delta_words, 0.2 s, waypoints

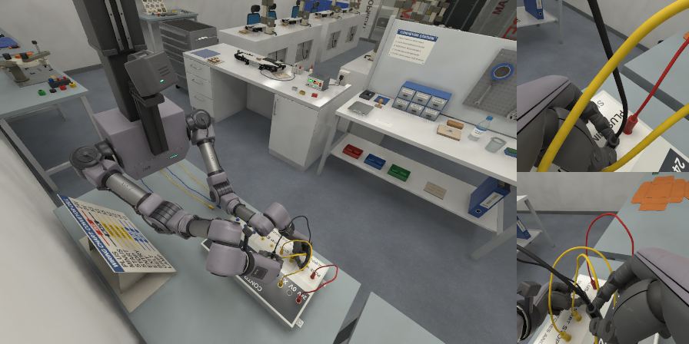R 89 702 354, 24 71 67, 85 18 -49, 1, tips 14 36 124, 21 59 126, 5 44 67, -12 41 59, -28 39 54. L 227 856 408, 6 72 -69, -93 -20 -30, 1, tips 13 -34 124, 21 -56 126, 5 -44 63, -12 -43 56, -28 -40 52. Base. Camera 936, 4 68 73, 100 -6 0

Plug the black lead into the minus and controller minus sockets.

R left 1 close 1t502506498i500495498m500500500r500500500l500500500 L left 1 down 6 tipaway 0 close 1t503483494i499516494m500499499r500500500l500500499 B500500500
